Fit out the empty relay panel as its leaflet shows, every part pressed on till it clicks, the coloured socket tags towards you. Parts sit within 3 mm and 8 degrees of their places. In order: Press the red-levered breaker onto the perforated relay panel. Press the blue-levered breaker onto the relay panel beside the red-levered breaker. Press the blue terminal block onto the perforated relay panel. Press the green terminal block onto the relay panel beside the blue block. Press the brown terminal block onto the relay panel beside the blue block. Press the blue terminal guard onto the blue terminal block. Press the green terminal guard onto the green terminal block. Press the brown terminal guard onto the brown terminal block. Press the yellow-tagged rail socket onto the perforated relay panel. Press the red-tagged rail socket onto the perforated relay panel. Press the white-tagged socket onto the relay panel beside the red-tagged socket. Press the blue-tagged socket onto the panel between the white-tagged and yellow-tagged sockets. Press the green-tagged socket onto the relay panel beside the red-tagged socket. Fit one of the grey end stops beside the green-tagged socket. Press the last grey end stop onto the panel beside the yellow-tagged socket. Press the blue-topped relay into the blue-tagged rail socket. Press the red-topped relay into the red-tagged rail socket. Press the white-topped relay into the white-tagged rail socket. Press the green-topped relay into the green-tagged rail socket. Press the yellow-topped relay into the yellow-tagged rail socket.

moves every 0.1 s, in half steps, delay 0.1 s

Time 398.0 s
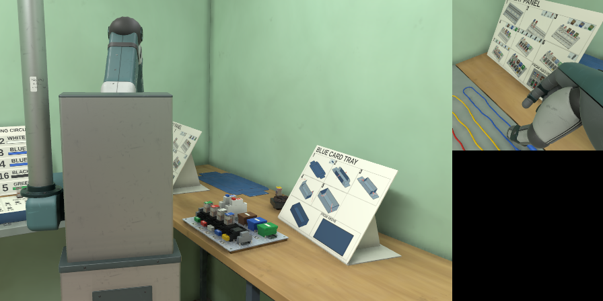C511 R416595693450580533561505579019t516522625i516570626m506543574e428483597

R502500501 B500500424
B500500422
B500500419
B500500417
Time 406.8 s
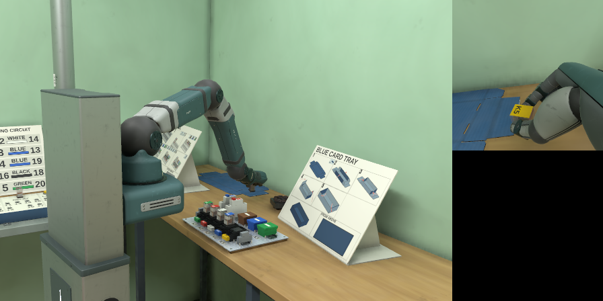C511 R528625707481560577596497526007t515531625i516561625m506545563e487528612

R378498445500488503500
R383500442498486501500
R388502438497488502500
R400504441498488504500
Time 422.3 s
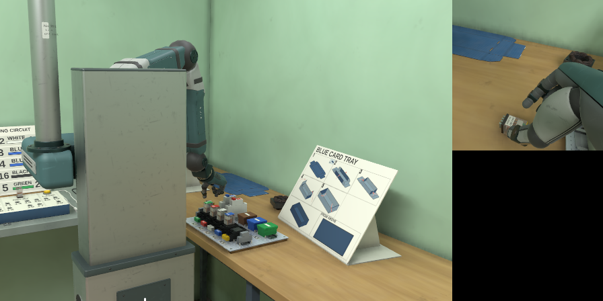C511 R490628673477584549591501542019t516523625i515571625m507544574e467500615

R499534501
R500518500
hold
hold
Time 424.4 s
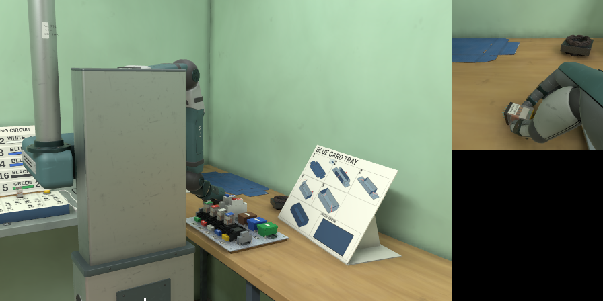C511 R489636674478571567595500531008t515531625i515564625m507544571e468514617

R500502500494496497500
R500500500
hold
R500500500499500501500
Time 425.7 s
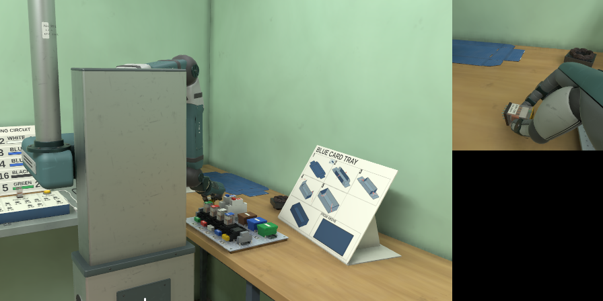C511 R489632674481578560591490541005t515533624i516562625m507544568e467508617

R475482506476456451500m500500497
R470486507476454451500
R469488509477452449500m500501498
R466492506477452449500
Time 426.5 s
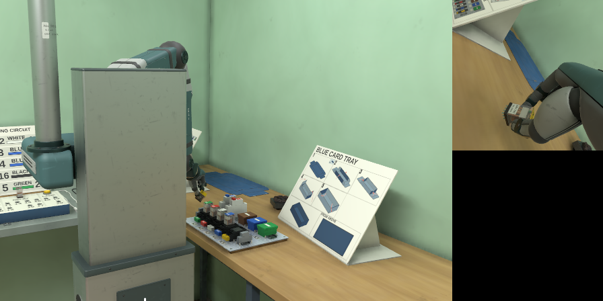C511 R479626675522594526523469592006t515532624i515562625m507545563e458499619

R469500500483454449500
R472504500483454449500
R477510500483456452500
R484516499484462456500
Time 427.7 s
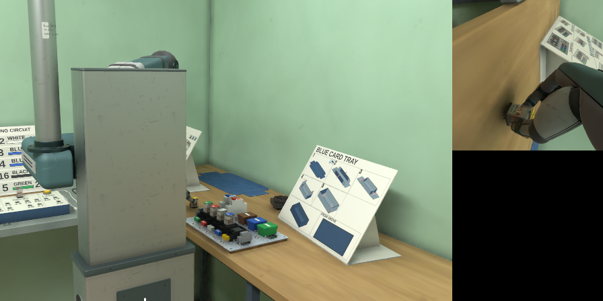C511 R472634675563571532456499590006t515533624i515562625m507545563e451506623

Rt502514496i502487496
Rt502510497i502490497
Rt501508498i501492498
R500502500t501506499i501494499
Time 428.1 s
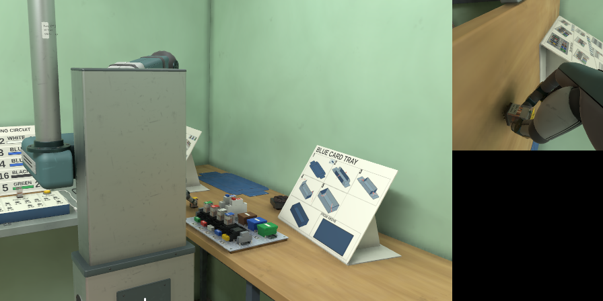C511 R472634675563571532456499590006t515532624i515562625m507545563e451506623

Rt501505499i500495499m499500501
R500504500t501505499i500496499m499499502
Rt501504499m500499504
Ri500497499m500499504
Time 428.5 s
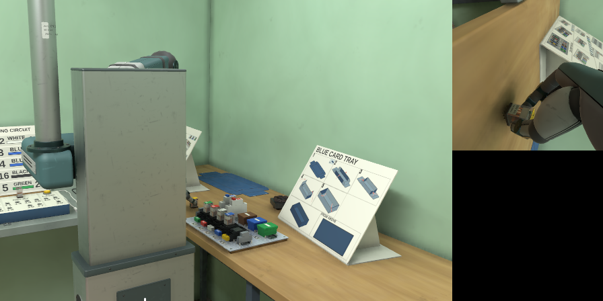C511 R472634675563571532456499590007t515531624i515563626m506545564e451507623

R501504501t501503499m500500504
Rm500500503
R500504500
Rt501503500m500500502
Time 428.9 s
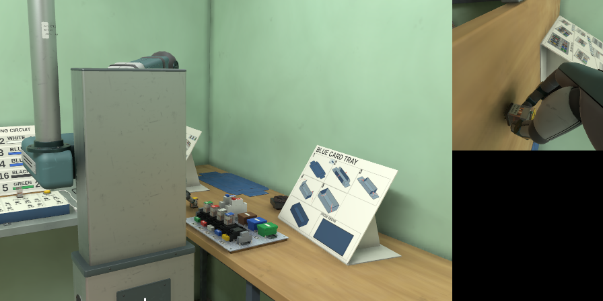C511 R472634675563571532456499590007t515531624i515563625m506544569e451507624

hold
Ri500497500
Rt501502500i500498500
R500500500t500501500i500499500
Rt500499500i500501500
Rt500497500i500503500
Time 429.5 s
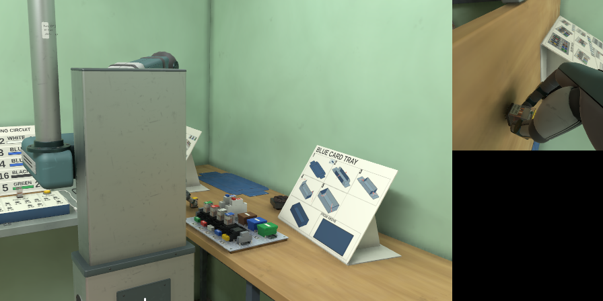C511 R472634675563571532456499590008t515531625i515564626m507543570e451507624

Rt500495499i500505499
Rt500489499i500511499m500500501
Ri500509500m500500502
R500502500i500505500m500500502
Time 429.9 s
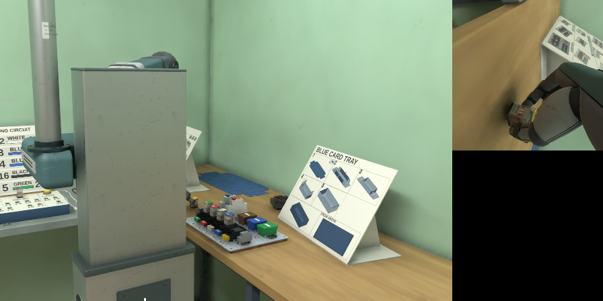C511 R472634675563571532456499590016t515525624i515569625m507544571e451507624

R500500500t501498500m500500503
R500492500
R500480500
R500454500
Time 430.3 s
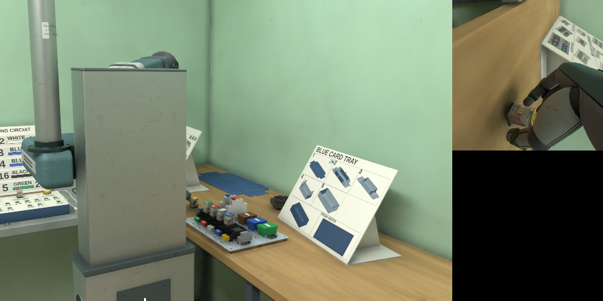C511 R472634675563571532456499590025t515519624i515574625m507543574e451506623

R500430500500502503500
R503436500504514518500
R506456500509528534500
R510472499512536545500
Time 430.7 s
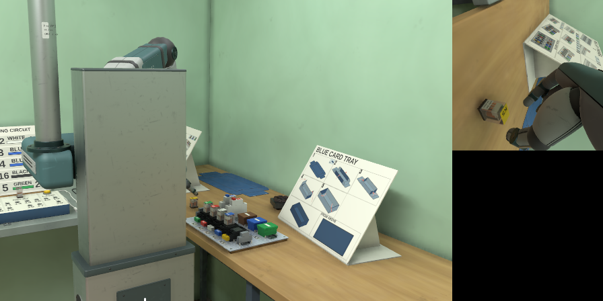C511 R472622675560574530460495591025t515519624i515574625m507543574e450495620

R511480497515542551500
R513490493516544552500
R514496491516544552500
R513500490516546552500
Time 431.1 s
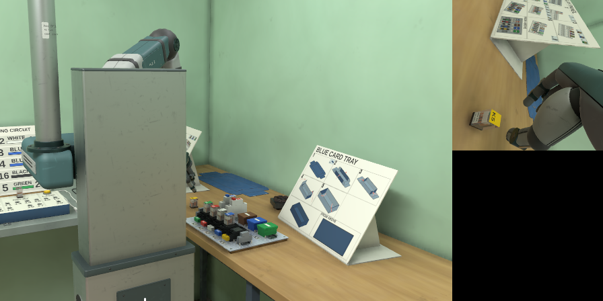C511 R473618674538589524494477597025t515519624i515574625m507543574e452490617

R514502489517546551500
R514502489517546551500
R514504486517546551500
R514504486519546549500
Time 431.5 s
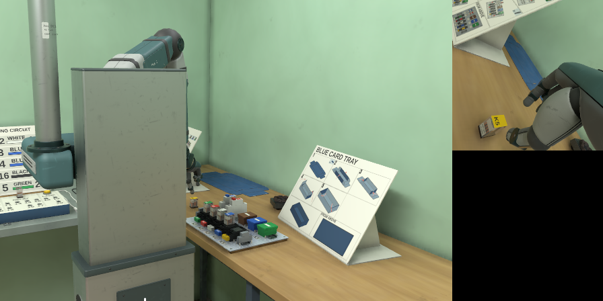C511 R474619672510596527538471588025t515519624i515574625m507543574e456490616

R513506487520544548500
R511506486520544548500
R510504487519542547500
R507504490516536541500
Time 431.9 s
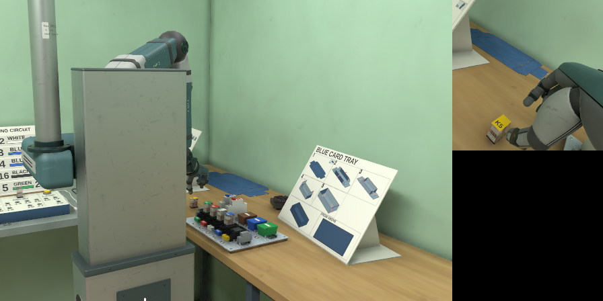C511 R476619670486590542573481565025t515519624i515574625m507543574e460492615

R506504491514530534500
R506504494512524525500
R503502497509518520500
R501500499
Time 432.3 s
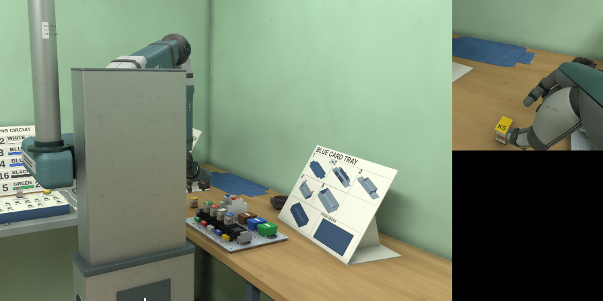C511 R477620668475579556590497544025t515519624i515574625m507543574e461494615

hold
R500500500500500500500
hold
R499502504
R492516520501498501500
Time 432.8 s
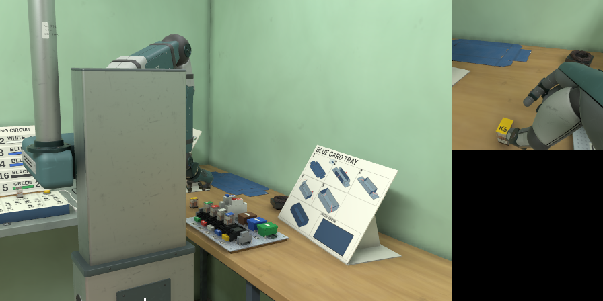C511 R477620668474577558591500541025t515519624i515574625m507543574e461494615

R483530534501496501500
R483542531503496500500
R490546518
R496542507
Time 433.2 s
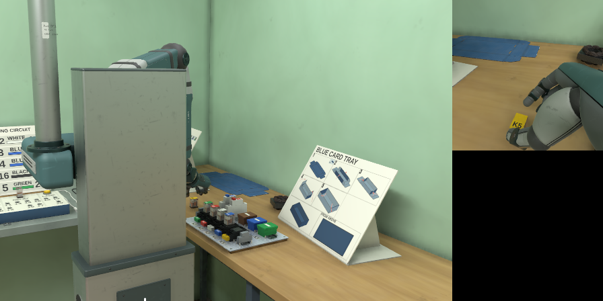C511 R474627674472576559590500543025t515519624i515574625m507543574e460500619

R499532501500500500500
R500518500
hold
hold
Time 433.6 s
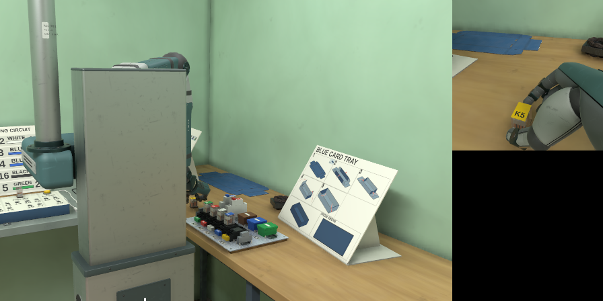C511 R473633675472576559590500544025t515519624i515574625m507543574e460508620

hold
Rt500505500i500495500
hold
hold
Rt500504500i500495500
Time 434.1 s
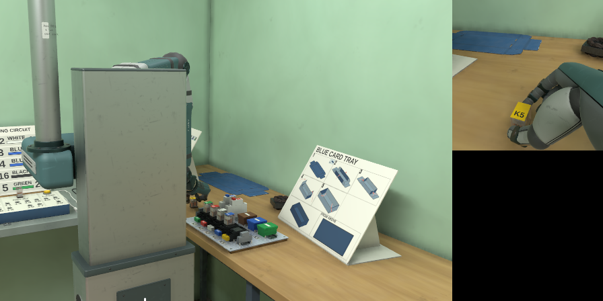C511 R474633675472576559590500543019t516523624i515570625m507543574e460508620

hold
Rt500503500i500496500
Rt500503500
Rt500501500m500500499
Rm500500498
R500502500t499502499i500496499m500500497
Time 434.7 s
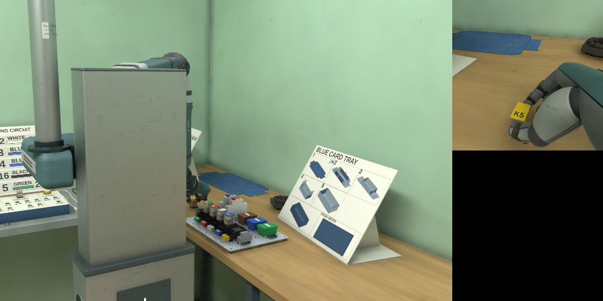C511 R474633675472576559590500543014t516526624i515567626m507543574e460508620

R500504500499498499500
R499502501489492494500
R499500504477484489500t500502500
R499500507470474482500i500498500
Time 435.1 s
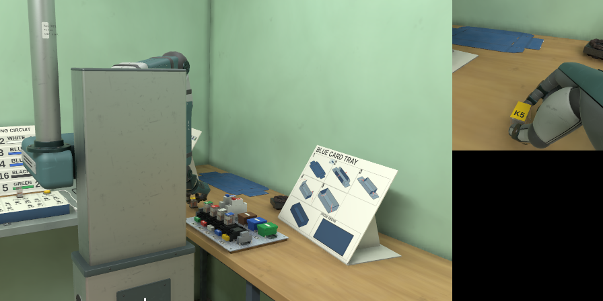C511 R473633675472580553588500547014t515526624i515566625m507544571e460507620

R500500508464464476500
R497498509463458472500
R496498507467452471500
R496498507471450469500
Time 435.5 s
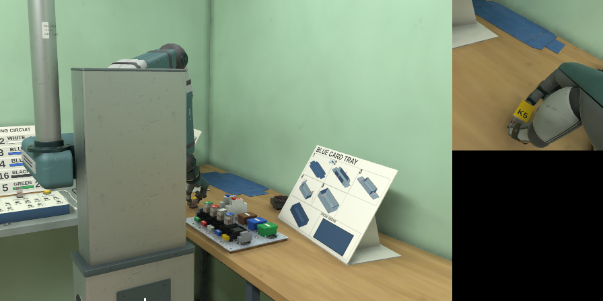C511 R473634675477595524572500570014t516526624i515566626m507543571e458501619

R496500507476450468500
R494502506481450468500
R494502503484452470500
R494502503488460475500
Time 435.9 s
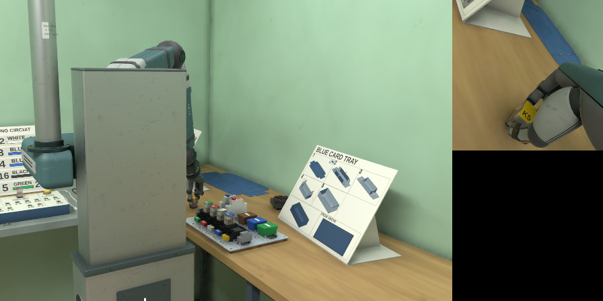C511 R473634676497600502541499591014t516526624i515566626m507543571e456499619

R496502501494470480500
R499502501499490493500
R500502500501508507500
R500502500501512507500
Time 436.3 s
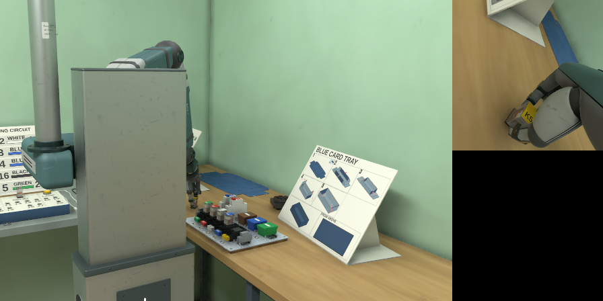C511 R473634676507600498526500597014t516526624i515566626m507543571e455499620

hold
hold
R500500500500500500500t500505499i501496499
R499496499t501511498i502489497m500500499
R496480487t502519495i503482494m500500497
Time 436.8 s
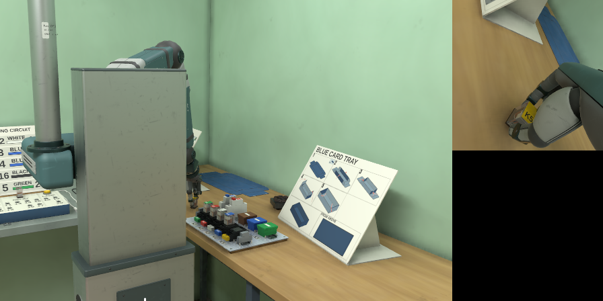C511 R473634676504600499530500596014t515526624i515566626m507543571e455499620

R491460472t502522493i503479492
R487442445500502500500m500500497
R487428422500504500500i503479493m500500497
R494422407500506500500m500500497
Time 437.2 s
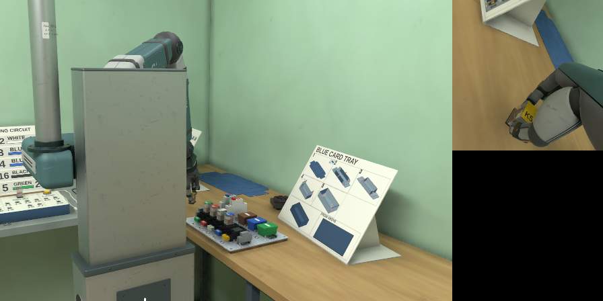C511 R471626669504600499530500595011t515527624i515564625m507544568e455490617

R508422401499510501500m500500497
R535432399497516500500
R561446403497522500500m500501498
R586470413497528500500
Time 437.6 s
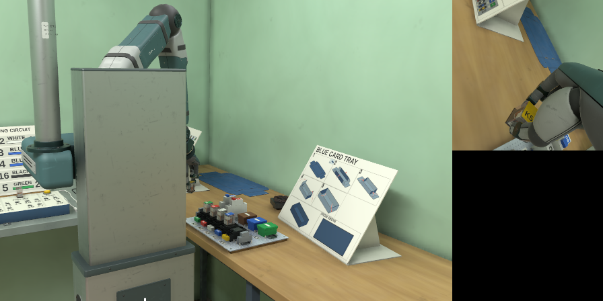C511 R473610649505600499537499593011t515528624i515565625m507544565e456471604

R603490419499532499500
R605500413499534499500
R600500404499534499500
R587500392499534499500
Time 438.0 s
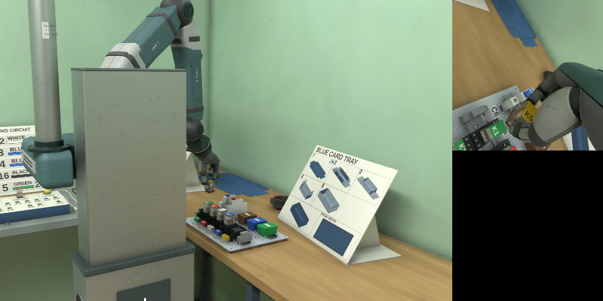C511 R492606631504600498557500582012t515528624i515565625m507545563e466467593

R574502382499534499500
R561508381499532499500
R549518385497530500500
R535536405497524500500
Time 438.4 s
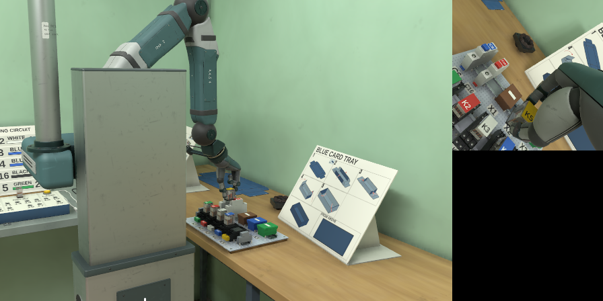C511 R507607608503600496576500566012t515528624i515565625m507545563e477466582

R522552429499516499500
R512554459499510499500
R507546482
R503526491
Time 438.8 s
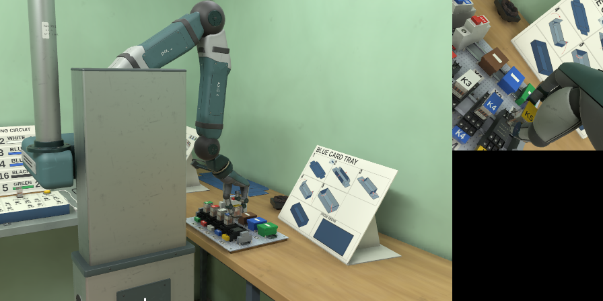C511 R511616593503600495584500555012t515528624i515565625m507545563e488475577

hold
hold
hold
R501508499501500499500
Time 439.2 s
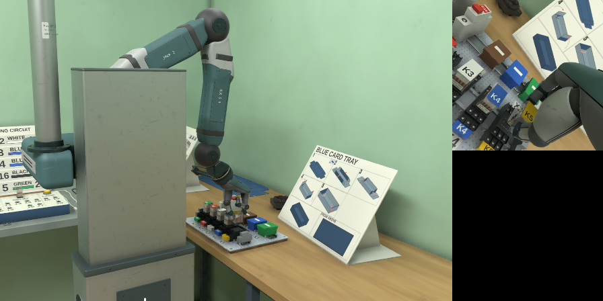C511 R512619592503600495584500554012t515528624i515565625m507545563e491478578

R501516496503502497500
R500516497
R500512500
R500508500
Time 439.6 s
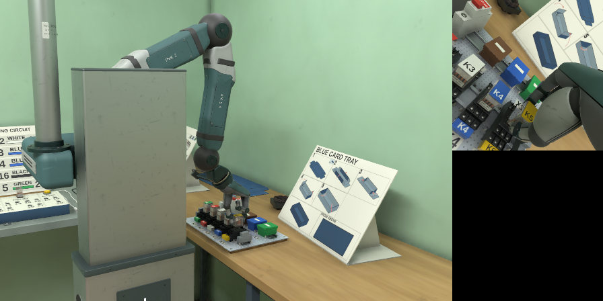C511 R512622592504600496584499554012t515528624i515565625m507545563e492482578

R500506500
R500504500
R500504500
hold
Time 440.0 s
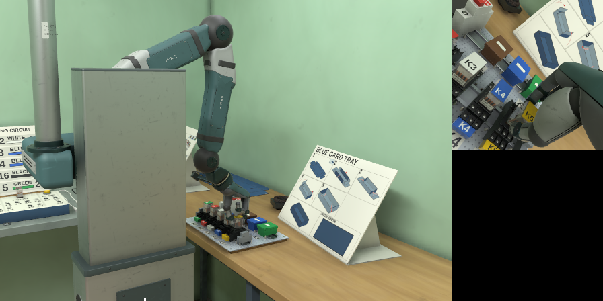C511 R512623592504600496584499554012t515528624i515565625m507545563e493483578

hold
R500500500
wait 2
R499502499
hold
R500502497
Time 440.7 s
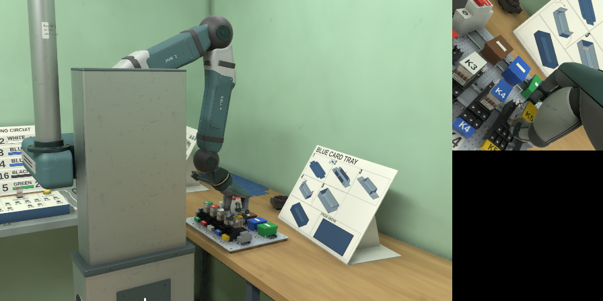C511 R512623592504600496584499554012t515528624i515565625m507545563e493483578

R501502499
R501502501
R500502503
R499502501
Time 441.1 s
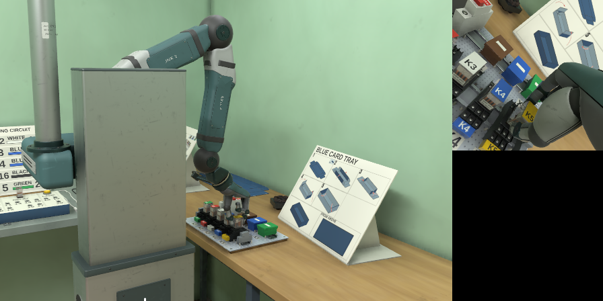C511 R512623592504600496584499554012t515528624i515565625m507545563e493483578

hold
R499502499
hold
R500504500
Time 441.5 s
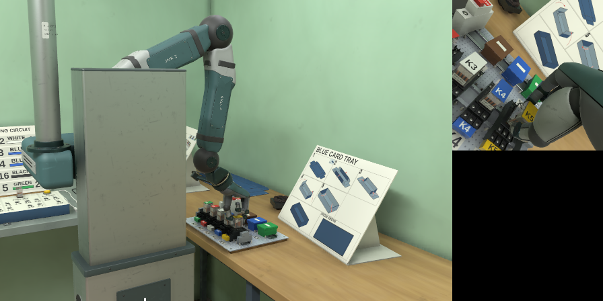C511 R512623592504600496584499554012t515528624i515565625m507545563e493483578

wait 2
R500502500
R500500500
R499500499
R500502497
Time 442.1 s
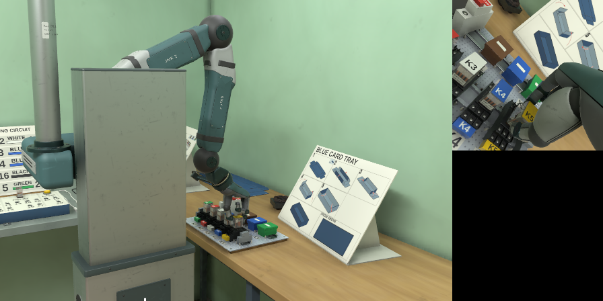C511 R512623592504600496584499554012t515528624i515565625m507545563e493483578

hold
R503500497500500500500
R504500499
R503500503
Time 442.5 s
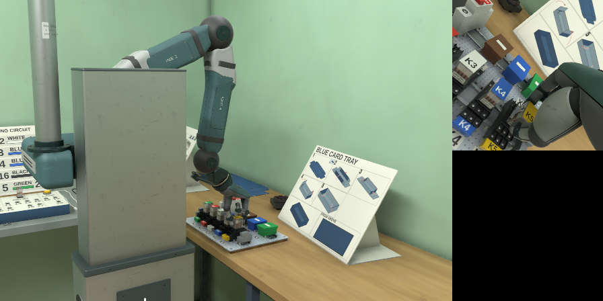C511 R512624591504600495585499553012t515528624i515565625m507545563e493483578

hold
R499500504
R499500504500498500500
R497500503
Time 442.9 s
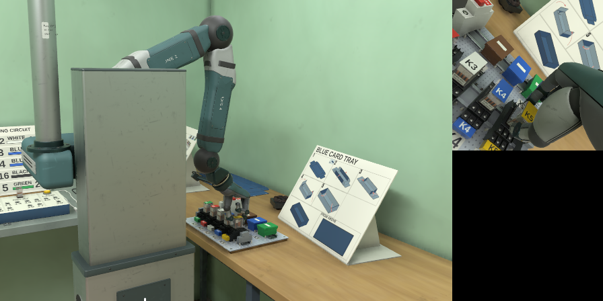C511 R512624592504600496584499554012t515527624i515564625m507545563e493483578

R497500500
R497500497
R499500496
R501500496500502500500
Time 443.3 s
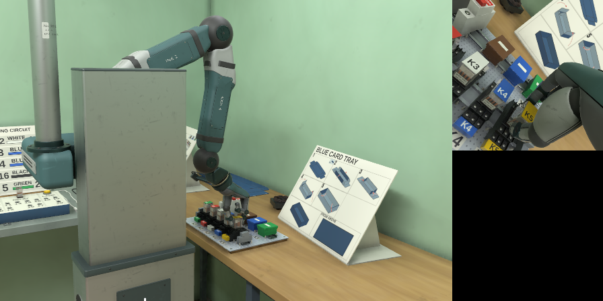C511 R512624592504600495584499554012t515528624i515565625m507545563e493483579

hold
R501502501
hold
hold
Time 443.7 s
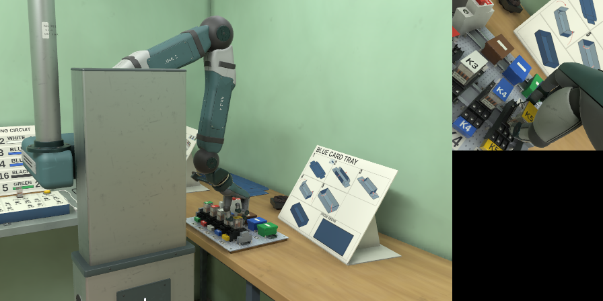C511 R512624592504600495584499554012t515528624i515565625m507545563e493483578

hold
R500506500
R500512500
R500516500
R500520500
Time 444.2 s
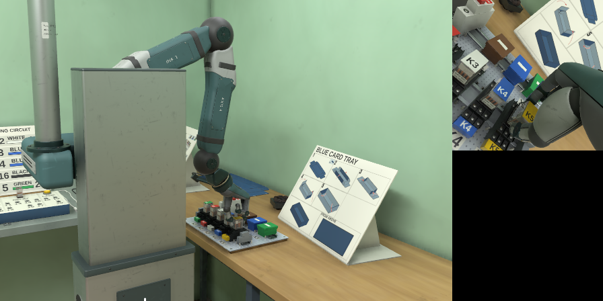C511 R512624592504600496584499554012t515528624i515564625m507545563e494484579

R500520500
R500516500
R500504500
R500494500
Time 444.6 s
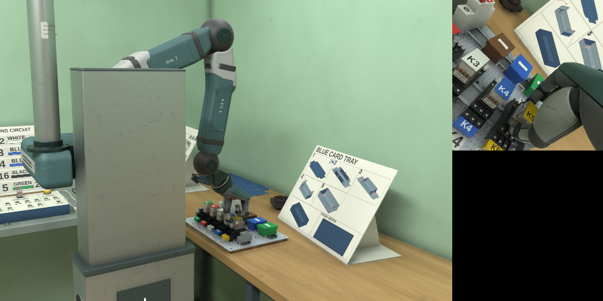C511 R512625592505600496584498554012t515527624i515564625m507545563e494485579

R500494500
hold
hold
R500498500t501511498i502489497
R500494500t500499500i500499500
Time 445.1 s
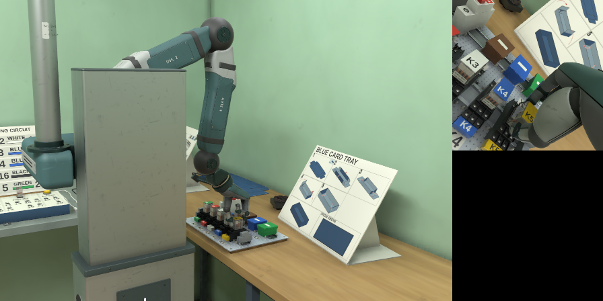C511 R512625592504600495584499554012t515527624i515564625m507545563e494484579

R499466499t500498500i500502500
R499434501t500496500i500504500
R496416507501498501500t500491500i500512500m500500502
R492414517t500483500i500520500m500500506
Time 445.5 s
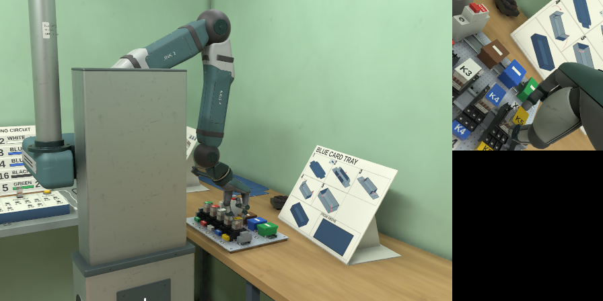C511 R512617592504600496584499554016t515524624i515566625m507545563e490477577

R488416527503498503500t500486500i500516500m500498507
R485418535504496504500m499499507
R485426535503496506500m499500505
R486438531503498506500
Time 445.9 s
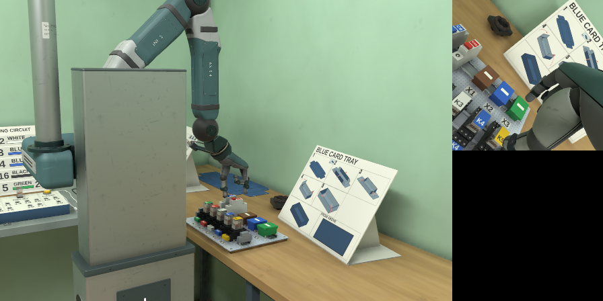C511 R510599597503600498583499555040t515509624i515585626m507543571e475459572

R487452524503498503500m500500502
R490464518501498501500
R494480511
R497494506501500501500
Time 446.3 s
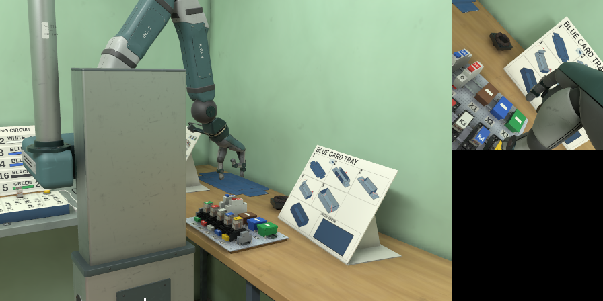C511 R507588602501600500582500557042t515507624i515585626m506543574e464451568

R500500503
hold
hold
hold
